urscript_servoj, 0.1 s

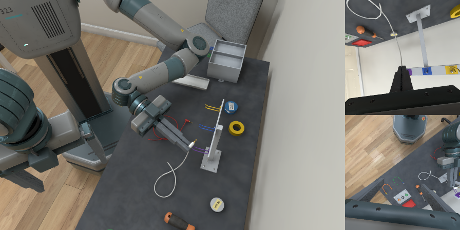R joints 105 7 -82 59 -82 106 -126, 705 -16 350, 0 0 -100, 0 100 0, 128. L joints 55 38 -68 122 -14 -101 79, 715 269 209, 90 38 -21, -39 92 0, 2. Torso joints 686. Camera 963 111 846, -48 23 -85, 45 89 -2
servoj([1.8301, 0.1199, -1.4318, 1.0251, -1.4354, 1.8462, -2.1991]) # right
rq_move(0) # right
servoj([0.9552, 0.6716, -1.1878, 2.1287, -0.2495, -1.7594, 1.3851]) # left
rq_move(250) # left
set_torso([0.686])

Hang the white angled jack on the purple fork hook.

servoj([0.9519, 0.6882, -1.1795, 2.1013, -0.2411, -1.7149, 1.3922]) # left
rq_move(254) # left
